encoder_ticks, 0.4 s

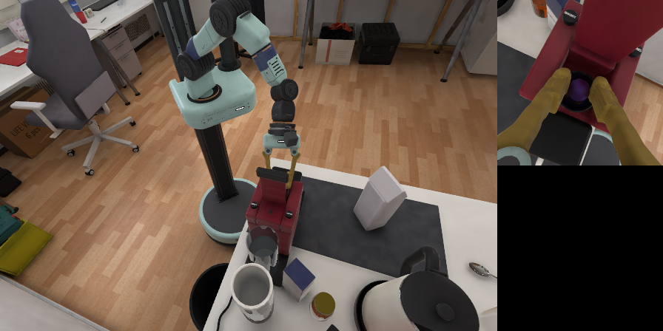R joints -27 40 104 107 -37 122, 458 58 223, 56 -36 -75, -55 -84 0, 23. Torso joints 769. Camera 768 -126 726, -61 21 -77, 42 90 -9
1741,2506,3228,3260,1626,3436,23,769

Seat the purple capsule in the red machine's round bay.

1741,2506,3231,3258,1628,3439,35,769
